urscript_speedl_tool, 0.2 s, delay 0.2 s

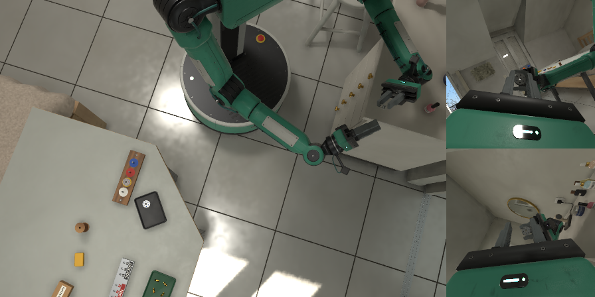R 472 1194 280, 83 -42 36, 47 88 -6, 40. L 508 1188 351, -72 -39 -58, -67 62 41, 24. Camera 2179, 0 99 17, 100 0 0

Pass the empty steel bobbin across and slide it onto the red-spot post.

speedl(in_tool([-0.006, 0.001, 0.007, 0.00, 0.00, 0.00]), a=5) # right
rq_move(162) # right
speedl(in_tool([0.004, -0.003, 0.005, 0.02, 0.03, 0.02]), a=5) # left
rq_move(209) # left
